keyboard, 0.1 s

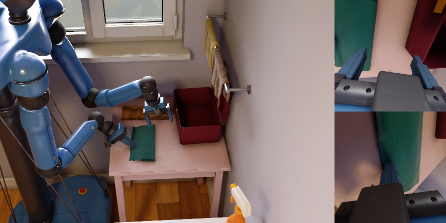R -175 1452 1427, 67 74 4, 74 -67 3, 0. L -33 1340 1467, 23 97 1, 97 -23 5, 94. Base. Camera 1468, 0 66 75, 100 0 0

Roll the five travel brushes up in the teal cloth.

R> a2 f1
